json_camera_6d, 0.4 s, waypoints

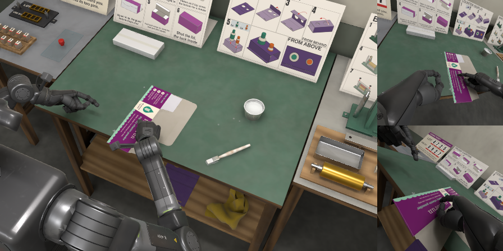R -162 50 1428, -14 37 92, 1 -93 37, 0, tips 32 78 95, 30 112 121, 5 40 64, -10 38 59, -22 37 54. L -349 -33 1366, 63 74 25, -33 55 -77, 0, tips 33 -78 94, 29 -110 121, 5 -40 64, -10 -38 59, -22 -37 54. Base. Camera 1976, 1 -59 -81
{"right": {"position": [-0.162, 0.050, 1.428], "rotation": [-0.990, -0.059, -0.129, 0.007, -0.928, 0.373], "gripper": 0.000, "thumb": [0.032, 0.078, 0.095], "index": [0.030, 0.112, 0.121], "middle": [0.005, 0.040, 0.064], "ring": [-0.010, 0.038, 0.059], "little": [-0.022, 0.037, 0.054]}, "left": {"position": [-0.349, -0.033, 1.366], "rotation": [0.706, -0.399, -0.586, -0.331, 0.546, -0.770], "gripper": 0.000, "thumb": [0.033, -0.078, 0.094], "index": [0.029, -0.110, 0.121], "middle": [0.005, -0.040, 0.064], "ring": [-0.010, -0.038, 0.059], "little": [-0.022, -0.037, 0.054]}, "base": [0.000, 0.000, 0.000]}

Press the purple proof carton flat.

{"right": {"position": [-0.139, 0.014, 1.460], "rotation": [-0.991, -0.062, -0.117, 0.010, -0.916, 0.402], "gripper": 0.000, "thumb": [0.033, 0.078, 0.095], "index": [0.026, 0.107, 0.122], "middle": [0.005, 0.040, 0.064], "ring": [-0.010, 0.038, 0.059], "little": [-0.022, 0.037, 0.054]}, "left": {"position": [-0.349, -0.033, 1.366], "rotation": [0.706, -0.399, -0.585, -0.331, 0.545, -0.771], "gripper": 0.000, "thumb": [0.033, -0.079, 0.094], "index": [0.029, -0.110, 0.121], "middle": [0.005, -0.041, 0.065], "ring": [-0.010, -0.038, 0.059], "little": [-0.022, -0.037, 0.054]}, "base": [0.000, 0.000, 0.000]}
